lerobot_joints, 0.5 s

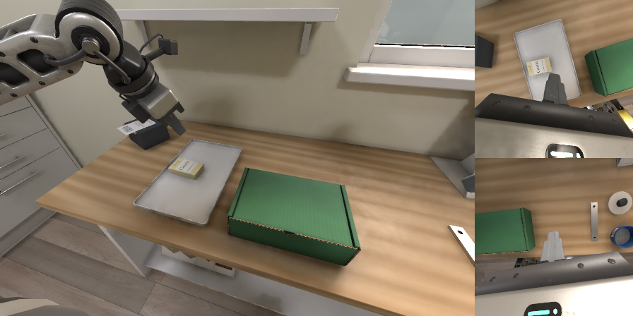R joints 95 62 -66 123 -89 98 49, 407 -229 214, 37 8 -93, 20 -98 0, 0. L joints 101 75 -76 127 -92 88 27, 409 276 202, 46 -7 -89, -40 -90 -14, 0. Torso joints 277. Base. Head 20 39. Camera 121 30 402, 73 27 -62, 35 -94 0
{"right_j1.pos": 95.0, "right_j2.pos": 62.3, "right_j3.pos": -65.7, "right_j4.pos": 123.5, "right_j5.pos": -88.9, "right_j6.pos": 98.3, "right_j7.pos": 49.4, "right_grip.pos": 0, "left_j1.pos": 101.4, "left_j2.pos": 74.9, "left_j3.pos": -76.2, "left_j4.pos": 127.4, "left_j5.pos": -92.0, "left_j6.pos": 88.1, "left_j7.pos": 26.9, "left_grip.pos": 0, "t1.pos": 276.7, "forward.pos": 0.0, "left.pos": 0.0, "turn_left.pos": 0.0, "pan.pos": 20.4, "tilt.pos": 38.6}

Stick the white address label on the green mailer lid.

{"right_j1.pos": 95.0, "right_j2.pos": 62.2, "right_j3.pos": -65.7, "right_j4.pos": 123.5, "right_j5.pos": -89.0, "right_j6.pos": 98.4, "right_j7.pos": 49.4, "right_grip.pos": 3, "left_j1.pos": 95.1, "left_j2.pos": 92.6, "left_j3.pos": -77.1, "left_j4.pos": 125.8, "left_j5.pos": -95.2, "left_j6.pos": 71.5, "left_j7.pos": -10.4, "left_grip.pos": 30, "t1.pos": 276.7, "forward.pos": -0.1, "left.pos": 0.0, "turn_left.pos": 0.0, "pan.pos": 20.4, "tilt.pos": 38.6}
